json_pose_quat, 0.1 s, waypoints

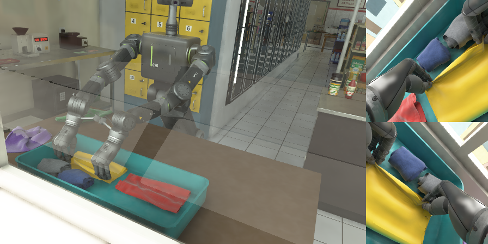R 695 -40 832, -5 0 -100, 99 12 -5, 0, tips 15 41 125, 22 52 126, 2 47 125, -13 47 121, -28 48 109. L 702 142 831, -5 0 -100, -99 12 5, 0, tips 15 -39 125, 21 -51 126, 5 -47 126, -13 -47 121, -28 -49 109. Base. Camera 1428 805 1463, -83 -40 -38, -46 88 9
{"right": {"position": [0.695, -0.040, 0.832], "rotation": [0.018, -0.663, -0.748, 0.018], "gripper": 0.000, "thumb": [0.015, 0.041, 0.125], "index": [0.022, 0.052, 0.126], "middle": [0.002, 0.047, 0.125], "ring": [-0.013, 0.047, 0.121], "little": [-0.028, 0.048, 0.109]}, "left": {"position": [0.702, 0.142, 0.831], "rotation": [0.018, 0.662, -0.749, -0.018], "gripper": 0.000, "thumb": [0.015, -0.039, 0.125], "index": [0.021, -0.051, 0.126], "middle": [0.005, -0.047, 0.126], "ring": [-0.013, -0.047, 0.121], "little": [-0.028, -0.049, 0.109]}, "base": [0.000, 0.000, 0.000]}

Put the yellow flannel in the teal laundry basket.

{"right": {"position": [0.693, -0.040, 0.832], "thumb": [0.020, 0.078, 0.104], "index": [0.019, 0.030, 0.116], "middle": [0.005, 0.038, 0.119], "ring": [-0.013, 0.048, 0.121]}, "left": {"position": [0.700, 0.142, 0.831], "rotation": [0.015, 0.662, -0.749, -0.012], "thumb": [0.021, -0.078, 0.104], "index": [0.019, -0.029, 0.114], "middle": [0.005, -0.036, 0.119], "ring": [-0.013, -0.048, 0.121]}, "base": [0.000, -0.001, 0.000]}
